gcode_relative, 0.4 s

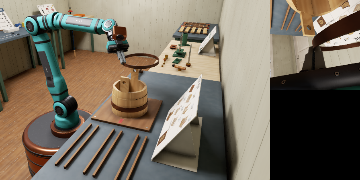R 601 -103 1113, 61 -51 -60, 64 77 0, 3. Base. Camera 1103 -1052 1489, -37 81 -45, 91 42 2

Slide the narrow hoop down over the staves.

G91 G1 X-24.2 Y-25.9 Z-29.0 A0.2 B0.1 C1.4 S0.0
